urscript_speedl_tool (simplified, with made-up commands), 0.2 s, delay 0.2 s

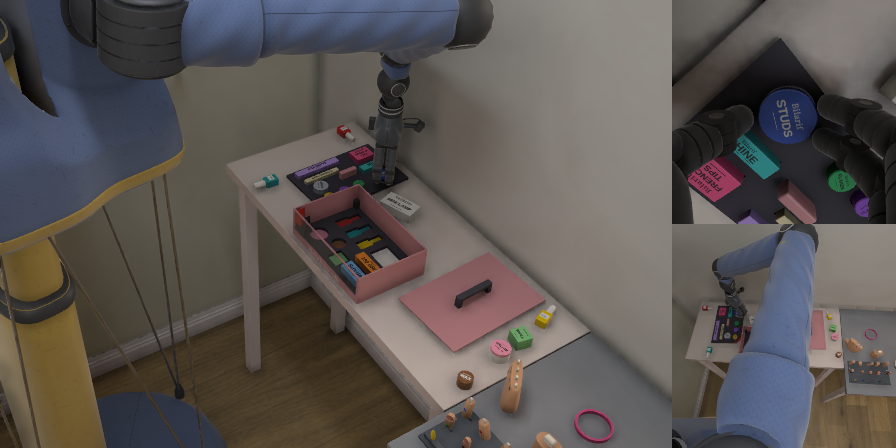R 180 1291 1713, 1 100 4, -14 5 -99, 49, tips 0 -36 177, 15 36 178, -15 35 178. Camera 1325, 3 65 76, 100 -4 0

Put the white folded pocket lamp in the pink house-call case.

speedl(in_tool([0.003, -0.001, -0.065, 0.00, 0.00, 0.00]), a=5)
rq_move(170)
set_thumb([0.000, -0.006, 0.000])
set_index([0.000, 0.000, 0.000])
set_middle([0.000, 0.000, 0.000])
